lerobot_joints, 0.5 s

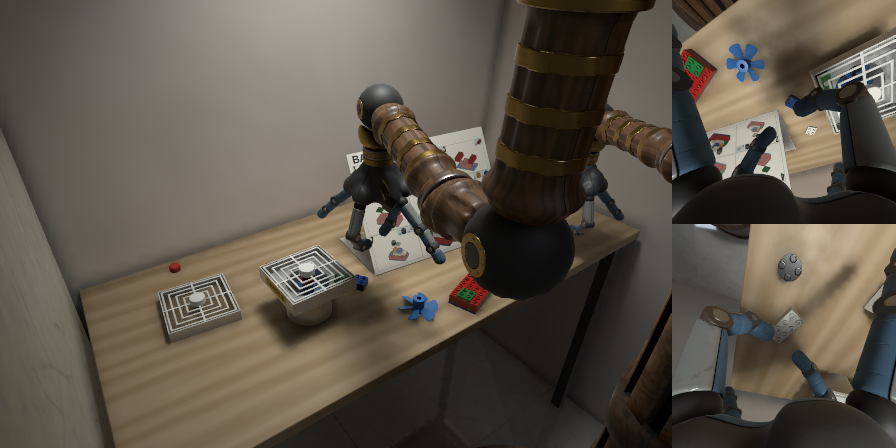R joints 23 -13 7 99 2 -86 -3, 379 -427 820, 0 1 -100, 89 -45 0, 42, tips 0 -31 163, 146 0 158, 0 31 163, -146 0 158. L joints -21 -5 3 106 0 -101 -54, 479 118 919, 0 0 -100, -32 95 0, 41, tips 0 31 163, 146 0 157, 0 -30 162, -146 0 158. Torso joints 639. Base. Camera -142 609 1432, 73 -46 -51, -54 -84 -2
{"right_j1.pos": 22.8, "right_j2.pos": -12.9, "right_j3.pos": 7.3, "right_j4.pos": 99.0, "right_j5.pos": 1.8, "right_j6.pos": -86.4, "right_j7.pos": -3.2, "right_grip.pos": 21, "right_thumb_x.pos": 0.0, "right_thumb_y.pos": -30.6, "right_thumb_z.pos": 162.8, "right_index_x.pos": 146.0, "right_index_y.pos": 0.1, "right_index_z.pos": 157.5, "right_middle_x.pos": 0.0, "right_middle_y.pos": 30.6, "right_middle_z.pos": 163.1, "right_ring_x.pos": -146.0, "right_ring_y.pos": -0.1, "right_ring_z.pos": 157.6, "left_j1.pos": -20.8, "left_j2.pos": -4.9, "left_j3.pos": 3.2, "left_j4.pos": 105.6, "left_j5.pos": 0.2, "left_j6.pos": -100.8, "left_j7.pos": -54.0, "left_grip.pos": 21, "left_thumb_x.pos": 0.0, "left_thumb_y.pos": 30.9, "left_thumb_z.pos": 162.6, "left_index_x.pos": 145.7, "left_index_y.pos": 0.1, "left_index_z.pos": 157.5, "left_middle_x.pos": -0.3, "left_middle_y.pos": -30.1, "left_middle_z.pos": 162.3, "left_ring_x.pos": -145.8, "left_ring_y.pos": 0.1, "left_ring_z.pos": 157.5, "t1.pos": 638.5, "forward.pos": 0.0, "left.pos": 0.0, "turn_left.pos": 0.0}

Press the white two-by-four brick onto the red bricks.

{"right_j1.pos": 22.4, "right_j2.pos": -12.2, "right_j3.pos": 7.2, "right_j4.pos": 92.7, "right_j5.pos": 1.5, "right_j6.pos": -80.4, "right_j7.pos": -3.3, "right_grip.pos": 14, "right_thumb_x.pos": 0.0, "right_thumb_y.pos": -21.6, "right_thumb_z.pos": 162.8, "right_index_x.pos": 146.2, "right_index_y.pos": 0.1, "right_index_z.pos": 157.9, "right_middle_x.pos": 0.0, "right_middle_y.pos": 21.6, "right_middle_z.pos": 163.1, "right_ring_x.pos": -146.7, "right_ring_y.pos": -0.1, "right_ring_z.pos": 157.4, "left_j1.pos": -20.7, "left_j2.pos": -4.9, "left_j3.pos": 3.2, "left_j4.pos": 105.6, "left_j5.pos": 0.2, "left_j6.pos": -100.7, "left_j7.pos": -54.0, "left_grip.pos": 21, "left_thumb_x.pos": 0.0, "left_thumb_y.pos": 31.2, "left_thumb_z.pos": 162.8, "left_index_x.pos": 145.8, "left_index_y.pos": 0.1, "left_index_z.pos": 157.4, "left_middle_x.pos": -0.3, "left_middle_y.pos": -30.4, "left_middle_z.pos": 162.5, "left_ring_x.pos": -146.1, "left_ring_y.pos": 0.1, "left_ring_z.pos": 157.2, "t1.pos": 638.6, "forward.pos": -0.1, "left.pos": -0.1, "turn_left.pos": 0.0}
